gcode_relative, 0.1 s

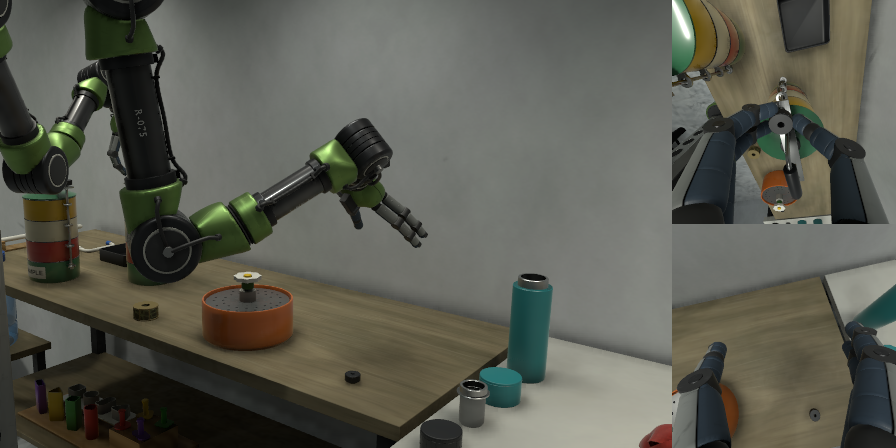R 543 -367 1042, 66 -9 -74, -14 -99 0, 126, tips 0 -75 146, 12 74 147, -12 74 147. L 568 425 1081, 0 -1 -100, 96 -29 0, 16, tips 0 16 146, 12 -15 146, -12 -19 147. Base. Camera -538 -1051 1322, 79 58 -21, 60 -80 2

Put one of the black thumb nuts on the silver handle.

T2 G91 G1 X0.4 Y0.3 Z-2.3 A0.0 B0.0 C0.0 S1.7
